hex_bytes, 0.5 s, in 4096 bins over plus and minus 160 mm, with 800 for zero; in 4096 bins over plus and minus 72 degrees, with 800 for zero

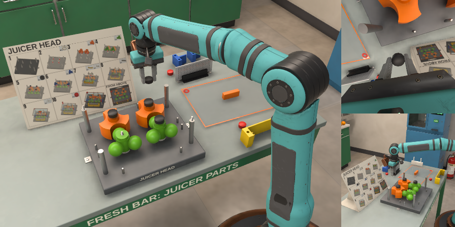R -92 767 1016, 0 100 0, -93 0 -36, 32. Base. Camera 884, -1 68 73, 100 1 0

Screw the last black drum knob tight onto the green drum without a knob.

A2F9C56D48037F7362D9B800800800
